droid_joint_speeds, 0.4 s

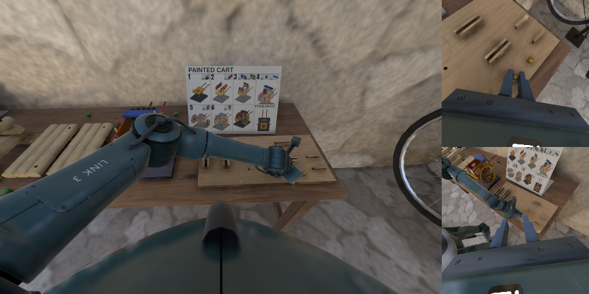R joints 67 120 -55 118 -34 64 -54, 325 -392 375, 50 58 -64, 76 -65 1, 30. L joints 76 -16 -114 65 -126 33 49, 452 -256 33, 35 -54 -76, -84 -54 0, 12. Torso joints 415. Base. Head 0 48. Camera 108 0 545, 67 0 -74, 0 -100 0

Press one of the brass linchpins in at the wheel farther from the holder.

[0.00, 0.00, -0.01, 0.00, 0.00, 0.00, -0.01, 0.73, 0.43, 0.47, 0.13, 0.69, 0.25, 0.11, -0.09, 1.00, 0.002, 0.000, 0.000, 0.000, 0.00, 0.00]
